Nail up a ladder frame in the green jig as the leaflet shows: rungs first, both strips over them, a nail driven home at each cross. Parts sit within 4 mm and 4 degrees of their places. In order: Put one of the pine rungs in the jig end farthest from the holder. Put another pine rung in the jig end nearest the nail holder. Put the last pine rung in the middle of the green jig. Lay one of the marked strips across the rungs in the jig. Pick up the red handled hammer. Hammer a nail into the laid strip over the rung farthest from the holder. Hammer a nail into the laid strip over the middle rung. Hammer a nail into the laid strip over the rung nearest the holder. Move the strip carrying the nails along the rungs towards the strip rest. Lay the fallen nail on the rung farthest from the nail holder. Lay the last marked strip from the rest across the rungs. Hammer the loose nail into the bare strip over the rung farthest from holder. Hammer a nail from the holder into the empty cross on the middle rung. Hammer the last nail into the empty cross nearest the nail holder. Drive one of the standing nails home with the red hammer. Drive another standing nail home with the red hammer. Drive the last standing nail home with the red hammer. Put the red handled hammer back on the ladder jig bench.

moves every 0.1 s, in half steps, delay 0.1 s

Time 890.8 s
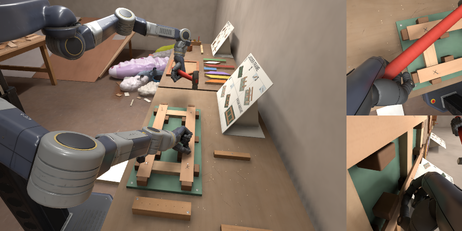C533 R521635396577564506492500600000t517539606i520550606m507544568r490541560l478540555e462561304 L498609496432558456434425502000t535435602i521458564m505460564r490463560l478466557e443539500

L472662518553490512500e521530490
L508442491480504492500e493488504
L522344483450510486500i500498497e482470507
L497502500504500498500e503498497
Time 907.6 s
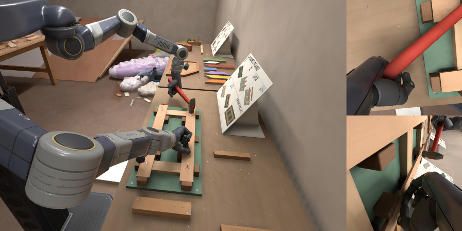C533 R521635396577564506492500600000t517539606i520551606m507544568r490541560l478540555e462561304 L493634499429564469440423477000t534435602i521458563m506460564r490464560l478466557e445541499

L522346485452508487500i500498498
L494522500510498498500i499499497e504506498
L469660515553492512500e532540487
L496514496501500501500m500498499r500493493e503508500
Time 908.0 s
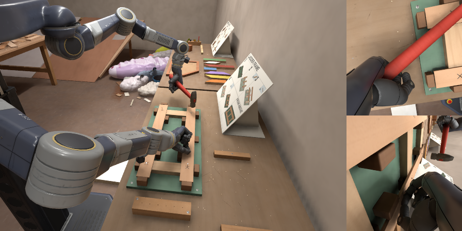C533 R521635396577564506492500600000t517539606i520551607m507544568r490541560l478540555e462561304 L493630499430564467439423480000t534435602i520458564m506460564r490463560l478466557e444539499

L528332480445510486500m499498499e476470510
L508436494484504493500e492486503
L473648513551492510500e532534484
L480596506527496509500i501499497e520526491
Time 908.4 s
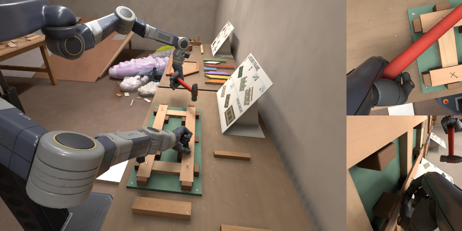C533 R521635396577564506492500600000t517539606i520551607m507544568r490541560l478540555e462561304 L495625498431563465438423484000t534435602i520458564m505459564r491463560l478466557e444538500

L522372483454508487500r499493493e479476510
L518370487462508488500
L486570503526496502500
L471648513547492512500e528538488
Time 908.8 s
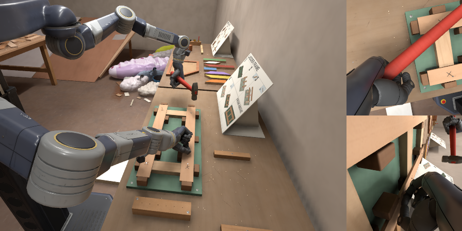C533 R521635396577564506492500600000t517539606i520551607m507544568r490541560l478540555e462561304 L496620498432562462436424489000t534435602i521458564m505459564r491463560l478466557e443537500

L506464494486504497500m501499498e499492499
L532306478437512484500m501499498r499493493e482468507
L522340480449510484500e490480504
L504438490m500500498
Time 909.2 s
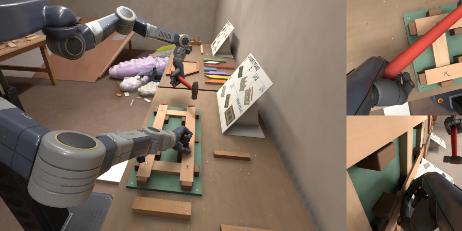C533 R521635396577564506492500600000t517539605i520550606m507544568r490541560l478540555e462561304 L497610496432559457434425500000t534435602i521458564m506459564r490463560l478466557e444538500

L498488496493500499500i500499496
hold
Ll500493491
hold
